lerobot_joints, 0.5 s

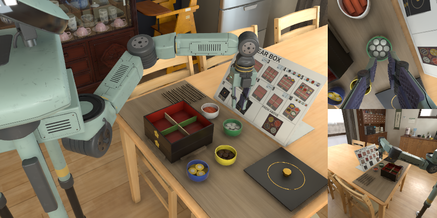R joints -50 108 90 79 71 94 -106, 797 93 862, -1 0 -100, 97 -23 -1, 21. Torso joints 544. Base. Camera 241 -670 1523, 25 76 -60, 94 -34 -3
{"j1.pos": -50.3, "j2.pos": 108.5, "j3.pos": 90.2, "j4.pos": 79.1, "j5.pos": 71.2, "j6.pos": 93.9, "j7.pos": -105.9, "grip.pos": 18, "t1.pos": 543.6, "forward.pos": 0.0, "left.pos": 0.0, "turn_left.pos": 0.0}

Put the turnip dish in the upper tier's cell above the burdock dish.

{"j1.pos": -46.5, "j2.pos": 107.5, "j3.pos": 92.3, "j4.pos": 73.7, "j5.pos": 72.4, "j6.pos": 92.9, "j7.pos": -109.7, "grip.pos": 18, "t1.pos": 543.7, "forward.pos": -0.1, "left.pos": 0.0, "turn_left.pos": 0.0}
